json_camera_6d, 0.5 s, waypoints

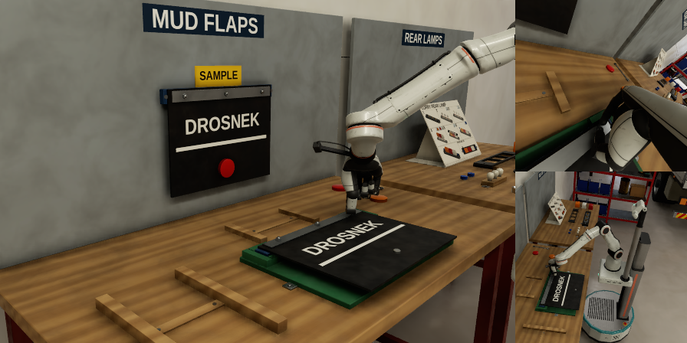R 261 116 1326, -1 97 23, 21 -22 95, 4, tips 24 48 155, 25 84 158, 9 62 95, -14 59 84, -31 58 77. Base. Camera 460, 1 -97 -23
{"arm": {"position": [0.261, 0.116, 1.326], "rotation": [-0.978, -0.060, 0.199, 0.207, -0.217, 0.954], "gripper": 0.004, "thumb": [0.024, 0.048, 0.155], "index": [0.025, 0.084, 0.158], "middle": [0.009, 0.062, 0.095], "ring": [-0.014, 0.059, 0.084], "little": [-0.031, 0.058, 0.077]}, "base": [0.000, 0.000, 0.000]}

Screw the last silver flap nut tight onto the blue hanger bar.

{"arm": {"position": [0.261, 0.115, 1.327], "rotation": [-0.755, 0.138, -0.641, -0.656, -0.192, 0.730], "gripper": 0.002, "thumb": [0.024, 0.050, 0.154], "index": [0.025, 0.084, 0.158], "middle": [0.009, 0.062, 0.095], "ring": [-0.014, 0.059, 0.084], "little": [-0.030, 0.057, 0.077]}, "base": [0.000, 0.000, 0.000]}
